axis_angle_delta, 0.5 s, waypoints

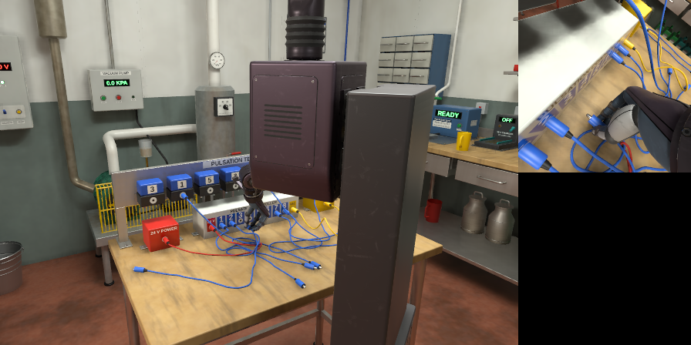R 409 -410 867, 32 25 -91, -41 -83 -37, 8, tips 14 25 105, 16 47 106, 3 46 105, -11 41 102, -23 40 92. Base. Camera -217 608 1414, 48 -83 -28, -86 -50 0

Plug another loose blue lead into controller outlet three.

position: 3.4 -2.1 -0.1; rotation: -0.10 -0.31 0.95 3.2; gripper: 0.0; thumb: 0.1 2.0 -0.8; index: 0.0 -1.4 -0.5; middle: 0.1 -0.6 -0.3; ring: 0.0 -0.1 -0.1; little: 0.0 0.0 0.0
